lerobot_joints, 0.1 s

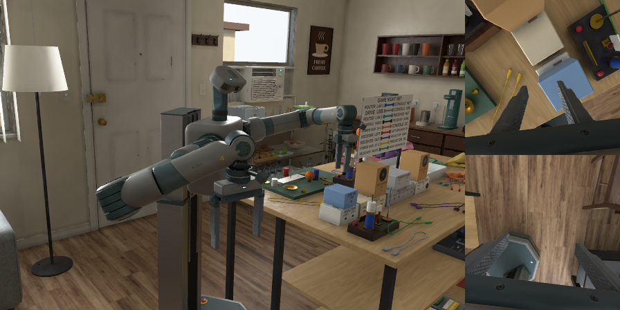R joints 109 104 -81 130 104 -113 68, 285 -544 233, 0 0 -100, -63 -78 0, 128. L joints 98 56 -82 110 -81 102 -92, 551 327 229, 1 0 -100, 55 -84 0, 56. Torso joints 656. Base. Camera 535 -1494 712, -26 93 -24, 96 28 3
{"right_j1.pos": 108.7, "right_j2.pos": 104.2, "right_j3.pos": -81.1, "right_j4.pos": 130.4, "right_j5.pos": 104.5, "right_j6.pos": -113.3, "right_j7.pos": 67.7, "right_grip.pos": 100, "left_j1.pos": 98.1, "left_j2.pos": 56.3, "left_j3.pos": -82.1, "left_j4.pos": 109.9, "left_j5.pos": -81.0, "left_j6.pos": 101.9, "left_j7.pos": -91.9, "left_grip.pos": 44, "t1.pos": 655.6, "forward.pos": 0.0, "left.pos": 0.0, "turn_left.pos": 0.0}

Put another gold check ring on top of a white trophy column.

{"right_j1.pos": 108.7, "right_j2.pos": 104.2, "right_j3.pos": -81.1, "right_j4.pos": 130.4, "right_j5.pos": 104.4, "right_j6.pos": -113.3, "right_j7.pos": 67.8, "right_grip.pos": 100, "left_j1.pos": 97.4, "left_j2.pos": 67.9, "left_j3.pos": -82.5, "left_j4.pos": 114.1, "left_j5.pos": -81.5, "left_j6.pos": 102.2, "left_j7.pos": -90.4, "left_grip.pos": 44, "t1.pos": 655.9, "forward.pos": -0.1, "left.pos": 0.1, "turn_left.pos": 0.0}
